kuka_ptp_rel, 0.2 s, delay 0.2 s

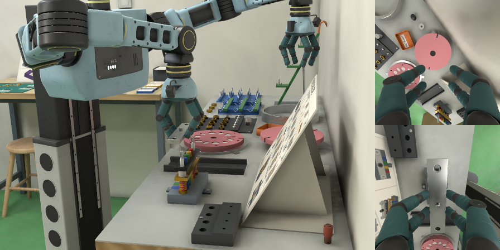R joints 105 36 -104 122 -82 80 64, 364 -78 986, 0 -1 -100, -94 -34 0, 25, tips 19 -21 130, 19 21 131, -19 21 130, -19 -21 130. L joints 125 66 -114 87 -77 99 0, 484 403 1101, 0 0 -100, 94 -34 0, 44, tips 18 30 131, 19 -30 131, -19 -30 131, -19 30 131. Torso joints 713. Base. Camera 1009 -1029 1302, -53 81 -25, 84 54 -4

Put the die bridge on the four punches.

R: PTP_REL {A1 -0.03, A2 -0.33, A3 -0.08, A4 -0.22, A5 -0.02, A6 -0.10, A7 0.10}
R: GRIP(10.9)
L: PTP_REL {A1 -0.02, A2 0.04, A3 -0.01, A4 -0.05, A5 -0.01, A6 -0.02, A7 -0.08}
L: GRIP(43.8)
